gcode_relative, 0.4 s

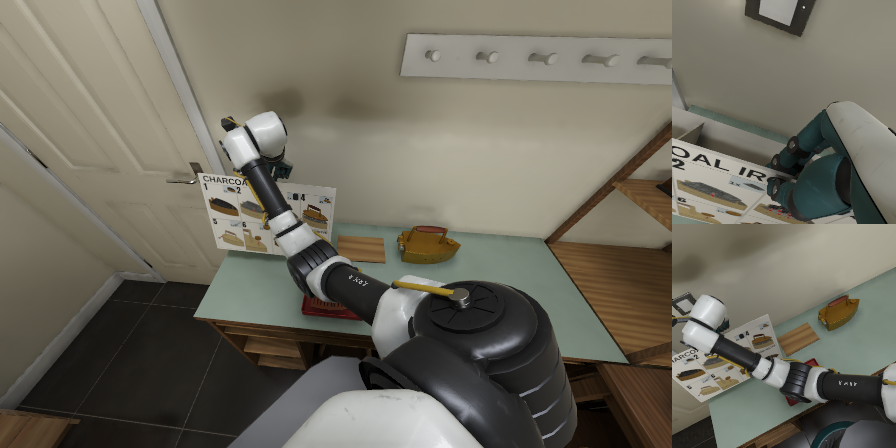R 628 -273 350, 14 31 -94, 60 -79 -17, 0, tips 14 36 124, 23 47 125, 6 50 126, -10 43 56, -22 42 51. Base. Camera 67 -55 761, 52 -46 -72, -66 -75 1

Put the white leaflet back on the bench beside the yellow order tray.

G91 G1 X-5.2 Y-2.0 Z2.3 A0.1 B-0.3 C0.0 S0.4
M100 (base) -100.7 -4.5 -10.2
